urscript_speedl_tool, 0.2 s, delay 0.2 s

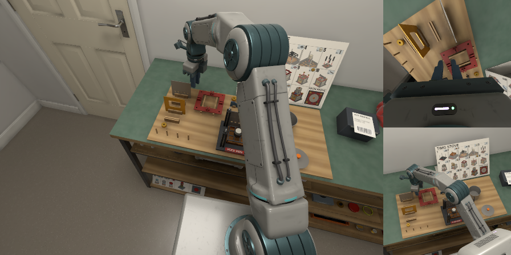R 15 553 635, 0 100 0, 56 0 83, 20. Camera 710, 0 81 58, 100 0 0

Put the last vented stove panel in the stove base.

speedl(in_tool([0.140, 0.048, 0.028, 0.05, 0.02, -0.60]), a=5)
rq_move(210)
